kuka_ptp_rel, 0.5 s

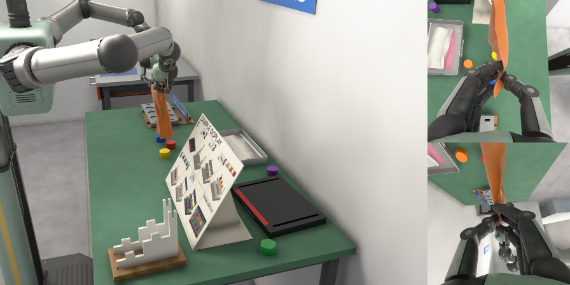R joints 109 44 -103 110 -39 27 -7, 516 0 1154, 0 71 -70, -100 0 1, 0, tips 0 -6 146, 23 -1 145, 0 10 149, -23 -1 145. L joints 120 60 -120 111 -49 34 151, 506 181 1101, 0 -60 -80, -100 1 0, 0, tips 0 9 146, 23 2 145, 0 -7 149, -23 3 145. Torso joints 788. Base. Camera 273 -1489 1617, 26 87 -43, 96 -29 1

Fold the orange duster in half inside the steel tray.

R: PTP_REL {A1 4.56, A2 -6.81, A3 -2.09, A4 -2.28, A5 -8.70, A6 -0.35, A7 1.26}
L: PTP_REL {A1 6.55, A2 -11.33, A3 0.74, A4 -0.07, A5 -13.33, A6 -3.78, A7 5.61}
L: GRIP(0.5)
